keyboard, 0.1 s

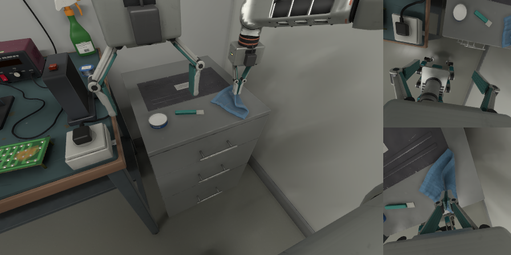R 182 400 579, 0 100 0, 98 0 18, 3. L -69 207 260, 0 100 0, 92 0 38, 144. Camera 1225, 0 73 68, 100 0 0

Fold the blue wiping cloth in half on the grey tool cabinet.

R> d15 r1 w2 e1 z3
